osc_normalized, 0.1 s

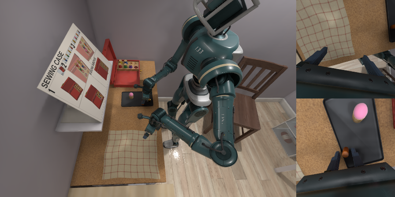R 379 24 59, 17 -1 -99, -8 -100 0, 35. L 354 302 155, 15 -8 -98, -50 -87 0, 110. Base. Camera 431 633 949, -8 -57 -81, -100 5 7

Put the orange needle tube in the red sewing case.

[0.002, 0.001, -0.013, -0.006, -0.004, 0.000, 0.36, 0.000, 0.000, 0.000, 0.000, 0.000, 0.000, -1.00, 0.000, 0.000, 0.000]
